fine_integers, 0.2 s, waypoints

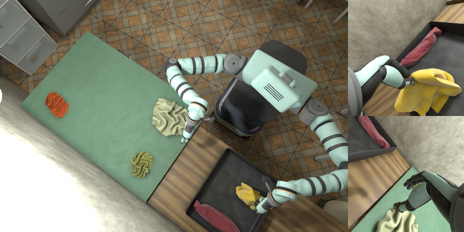R 601 -206 133, 0 0 -100, 100 9 0, 51, tips 13 7 105, 18 71 105, 3 71 105. L 684 229 121, -2 0 -100, -100 0 2, 0, tips 13 -27 105, 18 -38 104, 3 -39 105. Base. Camera 785 -148 1245, -20 -15 -97, -57 82 -1
60086,-20578,13340,21134,23222,-24,5086,1259,744,10465,1753,7069,10538,343,7112,10523,68448,22886,12103,22106,-22085,-156,0,1307,-2694,10531,1785,-3836,10420,319,-3858,10462,0,0,0

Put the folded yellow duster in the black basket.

60074,-20581,13351,21133,23223,-22,5083,1265,702,10482,1784,7149,10549,367,7051,10517,69418,22877,11330,22051,-22029,-327,0,1806,-6556,8515,1354,-1673,9034,417,-2853,9766,-1,2,0
